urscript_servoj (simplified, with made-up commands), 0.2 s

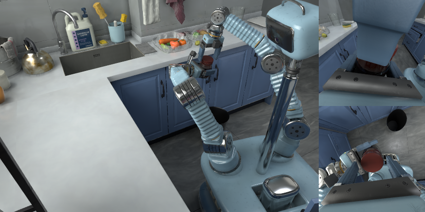R joints -57 39 -8 40 -10 106 -139, 417 123 144, 15 14 -98, 11 -99 -12, 82. L joints -38 -9 -38 119 -121 -58 -116, 435 109 72, 32 -92 -22, -94 -28 -19, 73. Torso joints 247. Camera -644 609 695, 79 -16 -60, -23 -97 -5
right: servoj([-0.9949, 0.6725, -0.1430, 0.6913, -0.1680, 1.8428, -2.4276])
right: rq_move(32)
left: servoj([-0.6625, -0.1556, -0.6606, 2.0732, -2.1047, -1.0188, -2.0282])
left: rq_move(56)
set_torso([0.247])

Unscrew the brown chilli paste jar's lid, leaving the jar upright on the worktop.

right: servoj([-0.9911, 0.7110, -0.1405, 0.5786, -0.1695, 1.9169, -2.4385])
left: servoj([-0.6586, -0.1684, -0.6576, 2.0794, -2.1119, -1.0105, -2.0213])
left: rq_move(83)
